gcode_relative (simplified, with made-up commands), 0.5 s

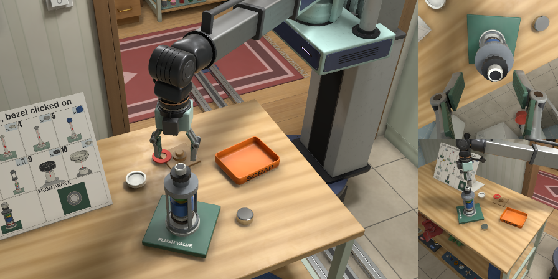R 752 526 247, 0 0 -100, -85 53 0, 68. Camera 1029 1316 1021, -31 -68 -66, -91 41 1

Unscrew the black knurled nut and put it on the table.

G91 G1 X-2.7 Y7.2 Z-38.9 A0.0 B0.0 C-0.8 S67.8
